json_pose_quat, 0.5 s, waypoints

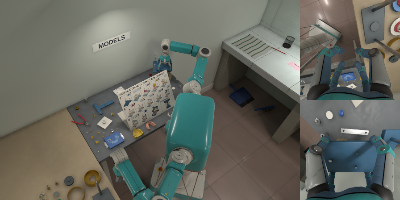R 298 -583 149, -2 1 -100, 84 -55 -2, 120, tips 0 -65 124, 65 0 123, 0 68 123, -69 0 124. L 327 392 200, 0 1 -100, 21 98 1, 40, tips 0 27 123, 27 0 123, 0 -27 123, -27 0 123. Base. Camera 69 876 1474, 15 -63 -77, -97 -25 2
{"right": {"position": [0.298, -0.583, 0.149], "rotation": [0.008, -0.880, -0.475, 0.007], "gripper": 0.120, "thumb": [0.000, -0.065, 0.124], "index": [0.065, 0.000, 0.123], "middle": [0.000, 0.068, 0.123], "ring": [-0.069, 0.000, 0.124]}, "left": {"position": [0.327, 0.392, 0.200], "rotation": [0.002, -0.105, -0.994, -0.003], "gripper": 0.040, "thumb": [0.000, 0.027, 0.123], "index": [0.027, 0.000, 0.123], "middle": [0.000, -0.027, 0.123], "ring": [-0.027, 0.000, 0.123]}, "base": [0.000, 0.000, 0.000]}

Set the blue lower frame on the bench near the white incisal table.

{"right": {"position": [0.258, -0.595, 0.152], "rotation": [0.004, -0.700, -0.714, 0.003], "gripper": 0.106, "thumb": [0.000, -0.033, 0.124], "index": [0.013, -0.001, 0.117], "middle": [0.001, 0.016, 0.121], "ring": [-0.019, 0.000, 0.125]}, "left": {"position": [0.326, 0.392, 0.199], "ring": [-0.028, 0.000, 0.123]}}
